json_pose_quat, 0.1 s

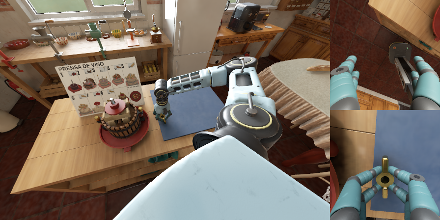R 389 -304 30, 0 0 -100, -35 -94 0, 7, tips 19 -11 129, 19 12 129, -19 12 130, -19 -12 130. L 328 307 344, 0 0 -100, 0 -100 0, 112, tips 19 66 131, 19 -66 131, -19 -66 131, -19 66 131. Base. Head -44 52. Camera 107 -53 584, 44 -43 -79, -69 -72 0
{"right": {"position": [0.389, -0.304, 0.030], "rotation": [0.001, -0.984, 0.177, 0.002], "gripper": 0.007, "thumb": [0.019, -0.011, 0.129], "index": [0.019, 0.012, 0.129], "middle": [-0.019, 0.012, 0.130], "ring": [-0.019, -0.012, 0.130]}, "left": {"position": [0.328, 0.307, 0.344], "rotation": [0.000, 1.000, 0.000, -0.001], "gripper": 0.112, "thumb": [0.019, 0.066, 0.131], "index": [0.019, -0.066, 0.131], "middle": [-0.019, -0.066, 0.131], "ring": [-0.019, 0.066, 0.131]}, "base": [0.000, 0.000, 0.000], "head": [-0.768, 0.908]}

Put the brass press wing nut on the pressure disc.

{"right": {"position": [0.388, -0.305, 0.033], "rotation": [0.002, -0.984, 0.177, 0.001], "gripper": 0.000, "thumb": [0.018, 0.008, 0.120], "index": [0.019, -0.017, 0.112], "middle": [-0.019, -0.018, 0.111], "ring": [-0.019, 0.019, 0.111]}, "left": {"rotation": [0.001, 1.000, 0.000, 0.000]}}
